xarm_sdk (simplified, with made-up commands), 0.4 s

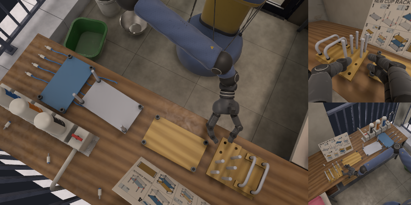R 884 282 111, 79 39 -47, 44 -90 0, 43, tips 0 -34 176, 15 32 178, -15 32 178. Base. Camera 1143 88 1112, -25 -14 -96, -48 88 0
arm.set_servo_cartesian([883.7, 282.5, 110.6, 179.8, -62.1, 26.3])
arm.set_gripper_position(242)
arm.move_thumb(0.0, -33.6, 176.4)
arm.move_index(15.2, 32.2, 178.0)
arm.move_middle(-15.2, 32.3, 177.9)
base.move(0.0, 0.0, 0.0)

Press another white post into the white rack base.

arm.set_servo_cartesian([887.4, 347.8, 108.9, 179.7, -73.5, 31.1])
arm.set_gripper_position(240)
arm.move_thumb(0.0, -33.2, 176.3)
arm.move_index(15.2, 32.3, 177.9)
arm.move_middle(-15.2, 32.1, 177.8)
